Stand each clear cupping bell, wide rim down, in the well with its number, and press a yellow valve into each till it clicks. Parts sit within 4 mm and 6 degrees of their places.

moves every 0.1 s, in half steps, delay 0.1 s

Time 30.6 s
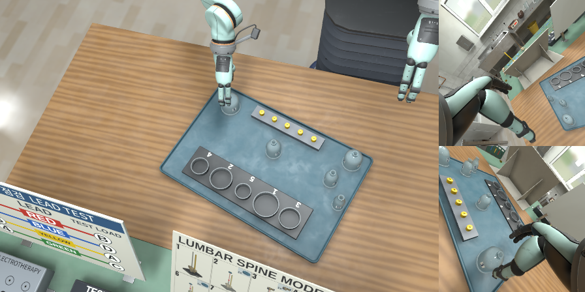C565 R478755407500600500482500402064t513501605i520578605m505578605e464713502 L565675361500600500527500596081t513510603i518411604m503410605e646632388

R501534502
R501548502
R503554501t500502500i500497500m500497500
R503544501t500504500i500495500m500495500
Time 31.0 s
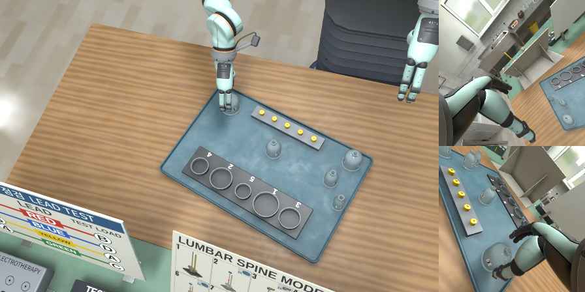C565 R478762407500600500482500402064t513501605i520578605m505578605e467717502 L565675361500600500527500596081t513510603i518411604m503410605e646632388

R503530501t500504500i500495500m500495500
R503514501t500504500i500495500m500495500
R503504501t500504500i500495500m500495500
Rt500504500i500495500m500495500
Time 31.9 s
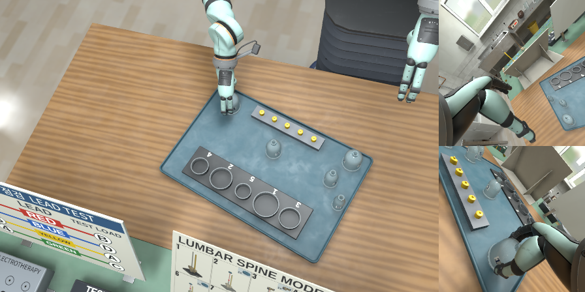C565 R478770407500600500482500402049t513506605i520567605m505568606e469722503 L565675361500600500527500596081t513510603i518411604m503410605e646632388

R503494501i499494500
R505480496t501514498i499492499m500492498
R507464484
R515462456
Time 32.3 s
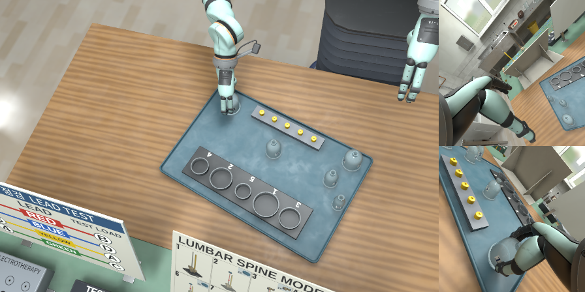C565 R478768406500600500482500402046t513509605i520568606m505568605e469721502 L565675361500600500527500596081t513510603i518411604m503410605e646632388

R522468429
R526476412
R528484407
R529490409
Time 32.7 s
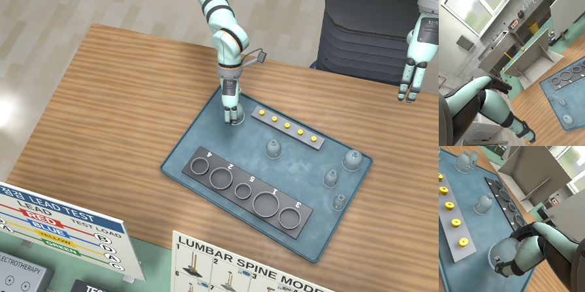C565 R482762392500600500482500402046t513508604i520567605m505567605e468723487 L565675361500600500527500596081t513510603i518411604m503410605e646632388

R529492409
R529494409
R530496407
R530496407
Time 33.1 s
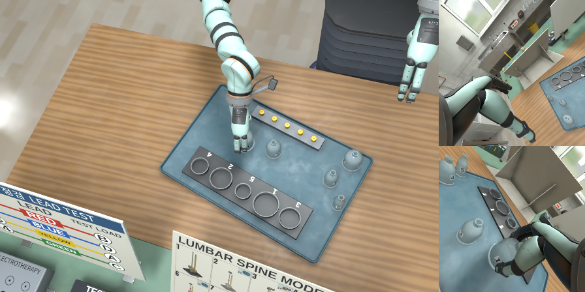C565 R488762371500600501482501402046t513508604i520567605m505567605e474727465 L565675361500600500527500596081t513510603i518411604m503410605e646631388

R530496407
R529496409
R527498410
R526500419
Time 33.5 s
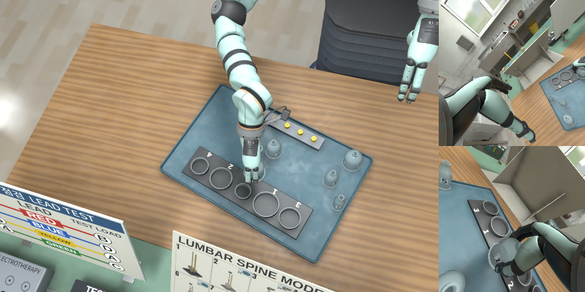C565 R494761350500600501482501402046t513508604i520567605m505567605e483725445 L565675361500600500527500596081t513510603i518411604m503410605e646631388

R522500431
R517500450
R511500468
R507502484
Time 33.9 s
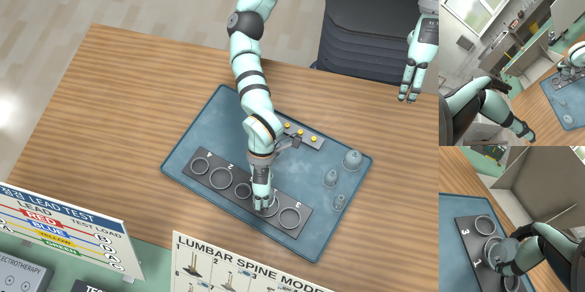C565 R499762334500600501482501402046t513508604i520567605m505567605e493720430 L565675360500600500527500596081t513510603i518411604m503410605e646631388

R502500495
hold
hold
hold
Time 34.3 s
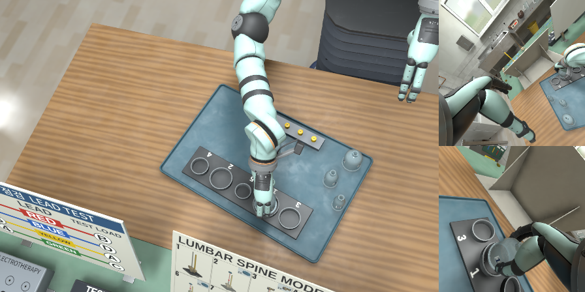C565 R500763331500600500482500402046t513508604i520567605m505567605e495718428 L565675361500600500527500596081t513510603i518411604m503410605e646631388

hold
hold
R501498504
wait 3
R501498502
R501500504
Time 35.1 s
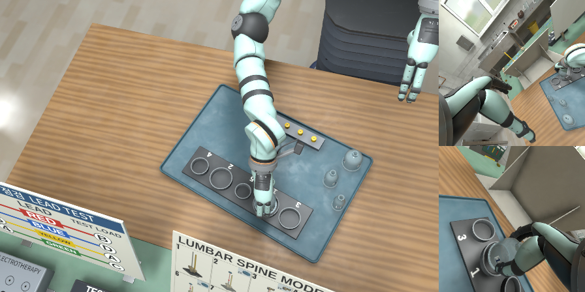C565 R500763332500600500482500402046t513508604i520567605m505567605e495719428 L565675361500600500527500596081t513510603i518411604m503410605e646631388

R501502504
R501504504
R503506503
R503506503
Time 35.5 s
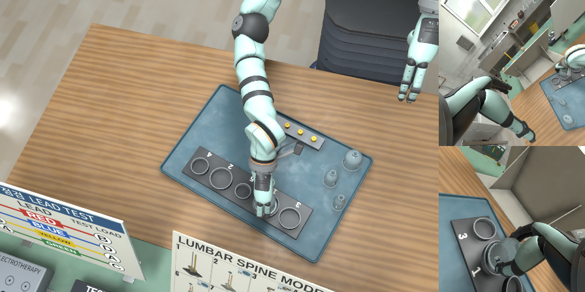C565 R500765332500600500482500402046t513508604i520567605m505567605e495719428 L565675361500600500527500596081t513510603i518411604m503410605e646631388

R501506502
R501504502
R501504504
R501506504
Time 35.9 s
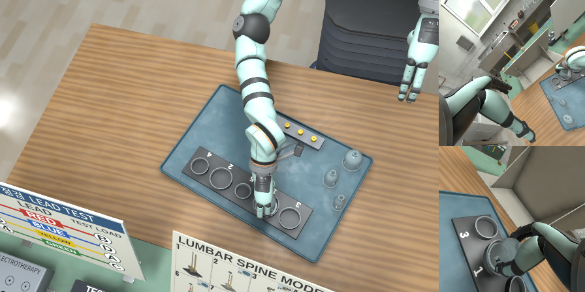C565 R500767332500600500482500402046t513508604i520567605m505567605e496720428 L565675361500600500527500596081t513510603i518411604m503410605e646631388

R501504502t500507500i500497500m500497500
R501500502t501500500i500499500m500499500
Rt500499500i500501500m500501500
Rt500499500i500502500m500502500
Rt500498500i500503500m500502500
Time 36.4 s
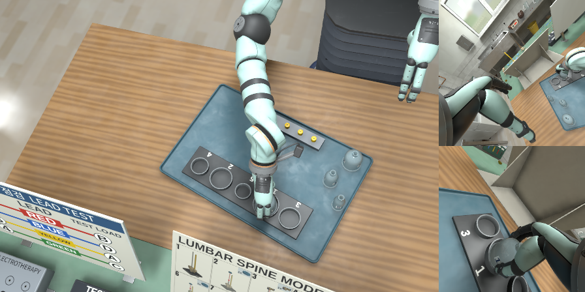C565 R500768332500600500482500402050t513506604i520568605m505569605e496720428 L565675361500600500527500596081t513510603i518411604m503410605e646631388

Rt500498500i500503500m500503500
Rt500495500i500507500m500506500
Rt500497500
Rt500499500
R501488502i500501500
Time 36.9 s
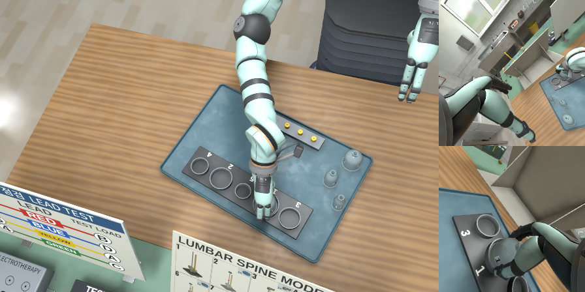C565 R500768332500600500482500402059t513502604i520575606m505574605e496720428 L565675361500600500527500596081t513510603i518411604m503410605e646631388

R501472502m500501500
R506452504
R514430507
R531432514t500505500i500496500m500495500
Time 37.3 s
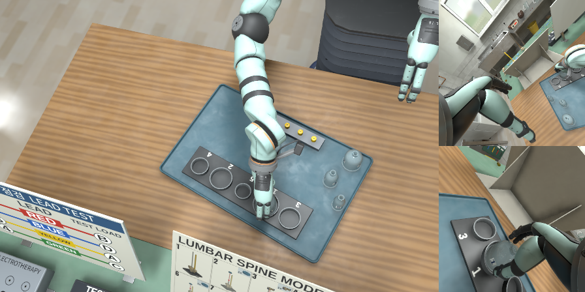C565 R500763332500600500482500402060t513503604i520576606m505575605e495719429 L565675361500600500527500596081t513510603i518411604m503410605e646631388

R559458524
R582480532t500505500i500496500m500495500
R589492534t500504500i500496500m500497500
R591498535t500504500i500499500
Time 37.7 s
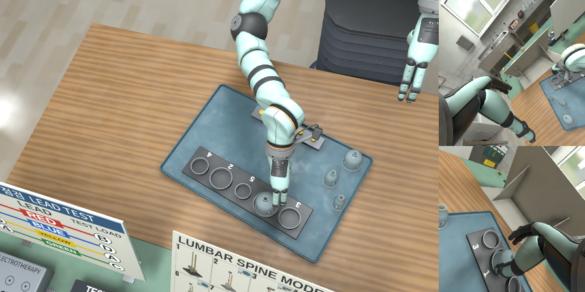C565 R511753336500600499481499402052t513507604i520572606m505571605e495721430 L565675361500600500527500596081t513510603i518411604m503410605e646631388

R591498535t499501500i500499500
R586498533t500502500i500499500m500498500
R576498528t500507500i500496500m500496500
R561502523t499500500i500499500m501500500
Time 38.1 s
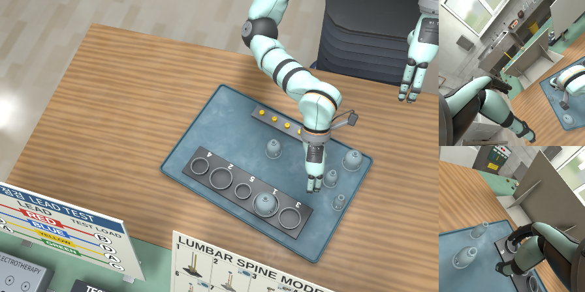C565 R531753344500600500481499402047t513510604i520570606m505569605e502727431 L565675361500600500527500596081t513510603i518411604m503410605e646631388

R542504518t500498500m500501500
R526502511
R513500506
hold
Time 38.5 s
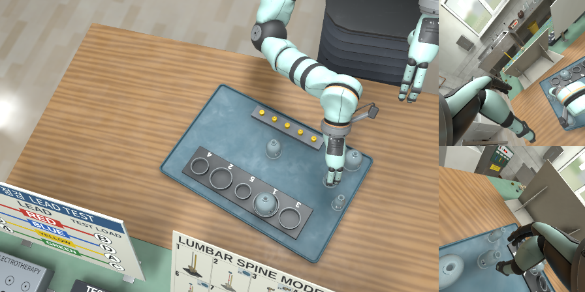C565 R540754347500600500482500402045t513511605i520569606m505568605e507730431 L565675361500600500527500596081t513510603i518411604m503410605e646631388

R501498504
hold
hold
hold
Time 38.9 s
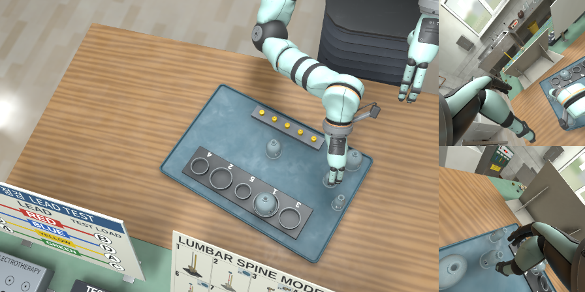C565 R542755348500600500482500402046t513510604i520569606m505568605e507730432 L565675361500600500527500596081t513510603i518411604m503410605e646631388

R501514502
R501534502
R499548503
R499554503t500503500i500497500m500497500e497506510
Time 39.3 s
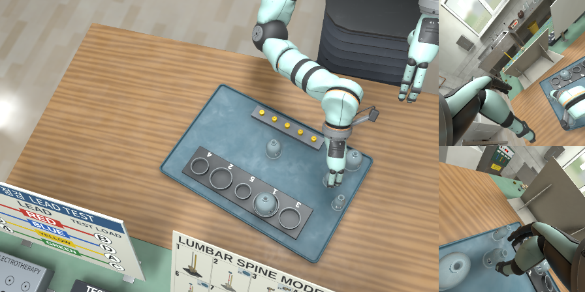C565 R542760348500600500482500402046t513510604i520569606m505568605e507731432 L565675361500600500527500596081t513510603i518411604m503410605e646631388

R501544502t500505500i500495500m500495500
R501530502t500505500i500495500m500495500
R501516502t500505500i500495500m500495500
R501504502t500504500i500494500m500495500
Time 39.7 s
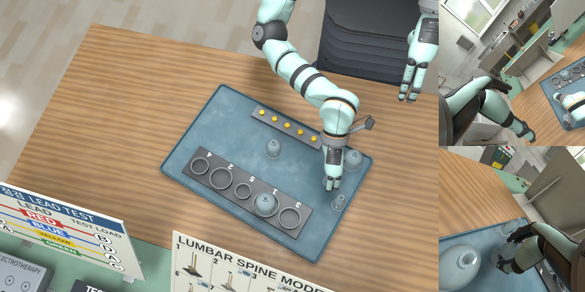C565 R542769348500600500482500402037t513514605i520564606m505564605e507733434 L565675361500600500527500596081t513510603i518411604m503410605e646631388

Rt500504500i500494500m500495500
R500498504t500504500i500494500m500495500
Rt500502500i500498500m500499500
Rt500507499i499497499m500497499
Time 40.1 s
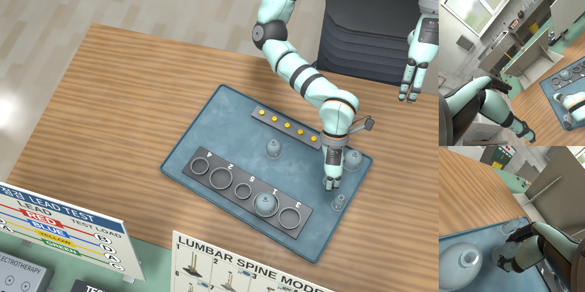C565 R542770348500600500482500402030t513516605i520559606m505560606e507733435 L565675361500600500527500596081t513510603i518411604m503410605e646631388

R501498502t501513497i499495498m500495498
Rt501514497i499493498m500494498
R498494501t501515497i499492499m500493498
R493478503
R478462504i499492498
R448462510
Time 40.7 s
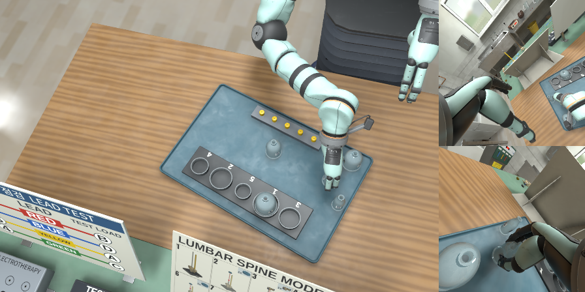C565 R541768348500600500482500402028t513518605i520558606m505559605e507733435 L565675361500600500527500596081t513510603i518411604m503410605e646631388

R420468514t500515496m500491497
R403478517
R397488517
R395494518e438480533
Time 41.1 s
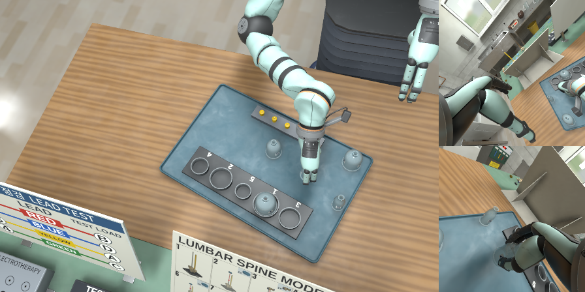C565 R525762350500600500482500402027t513518604i520557605m506559605e496731439 L565675361500600500527500596081t513510603i518411604m503410605e646631388

R397494517
R397496517
R397496517
R397496517
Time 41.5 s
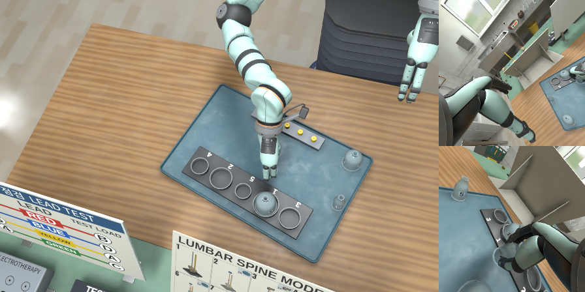C565 R501761353500600500482500402027t513518604i520557605m506559605e484727447 L565675361500600500527500596081t513510603i518411604m503410605e646631388

R399496516
R398498519
R400498518
R407496515
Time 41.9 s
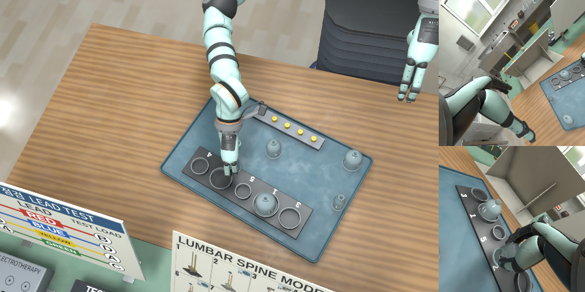C565 R478762357500600500482500402027t513518604i520557605m506559605e475722454 L565675361500600500527500596081t513510603i518411604m503410605e646631388

R419498513t502515497
R440500511
R462502508
R483502505
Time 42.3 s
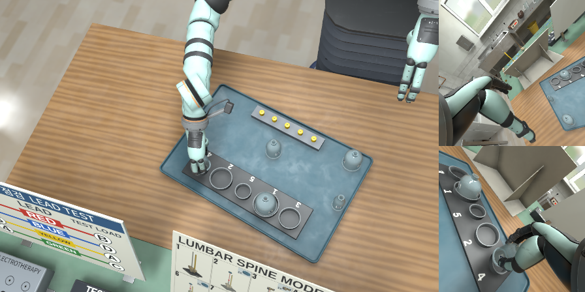C565 R459762360500600500482500402027t513518604i520557605m506559605e472718456 L565675361500600500527500596081t513510603i518411604m503410605e646631388

R494500502
hold
hold
hold
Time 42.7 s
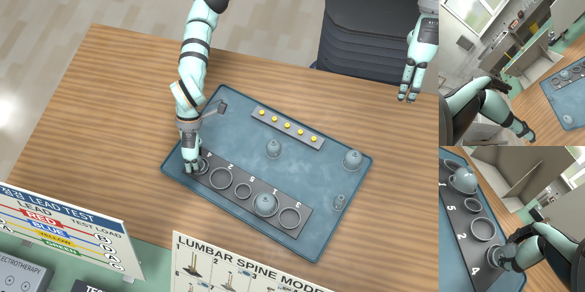C565 R457763360500600500482500402027t513518605i520557605m506559605e471718456 L565675361500600500527500596081t513510603i518411604m503410605e646631388

hold
hold
R504494500
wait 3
R505498502
R507500502
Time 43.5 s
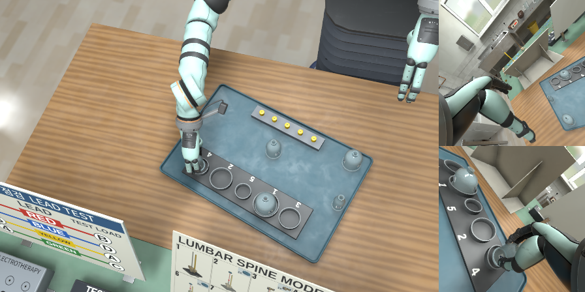C565 R457763360500600500482500402027t513518605i520557605m506559605e471718456 L565675361500600500527500596081t513510603i518411604m503410605e646631388

R506502500
R504504500
R503504501
R503506501
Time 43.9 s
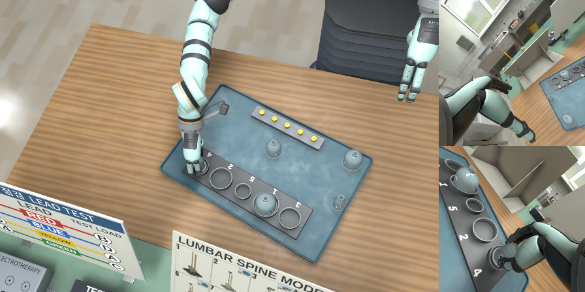C565 R457764360500600500482500402027t513518605i520557605m506559605e472719455 L565675361500600500527500596081t513510603i518411604m503410605e646631388

R503506501
R503504501
R503504501
R503504503
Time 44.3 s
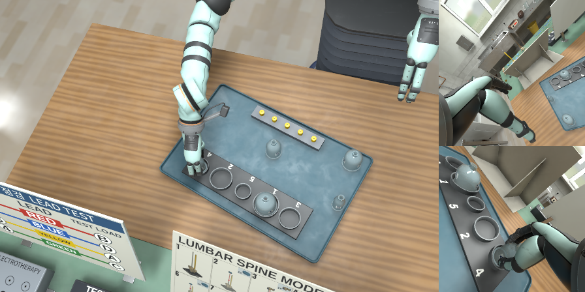C565 R458766359500600500482500402027t513518605i520557605m506559605e473720455 L565675361500600500527500596081t513510603i518411604m503410605e646631388

R503504503t500508499i500497500m500496499
Rt500501500i500500501m500499500
R501500502t500499500i500501500m500501500
Rt500499500i500502500m500502500
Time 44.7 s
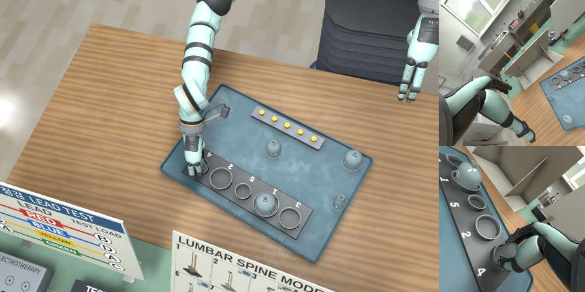C565 R458768360500600500482500402028t513517605i520557605m506559605e473720455 L565675361500600500527500596081t513510603i518411604m503410605e646631388

R503500501t500498500i500502499m500502500
Rt500498500i500503500m500503500
Rt500494500i500507500m500506500
Rt500496500m500505500
